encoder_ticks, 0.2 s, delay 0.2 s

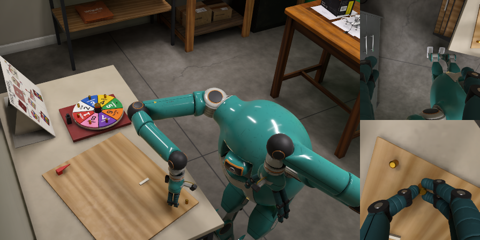R joints 98 52 -73 122 86 -87 58, 389 -76 66, 3 1 -100, 83 55 3, 2, tips 0 -10 146, 12 10 147, -12 10 146. L joints 158 93 -93 108 -48 115 -35, 330 291 412, 0 0 -100, 0 -100 0, 126, tips 0 75 145, 12 -74 147, -12 -74 147. Torso joints 434. Base. Camera 1036 724 1426, -47 -58 -67, -79 61 3
3162,2640,1212,3435,3027,1062,2704,2,0,-10,146,12,10,147,-12,10,146,3847,3101,995,3276,1507,3355,1648,126,0,75,145,12,-74,147,-12,-74,147,434,0,0,2048

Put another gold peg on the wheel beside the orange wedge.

3135,2869,1281,3555,3106,1052,2731,0,0,-6,144,12,6,146,-12,8,146,3845,3102,994,3277,1506,3354,1647,126,0,75,145,12,-74,147,-12,-74,147,434,0,0,2048
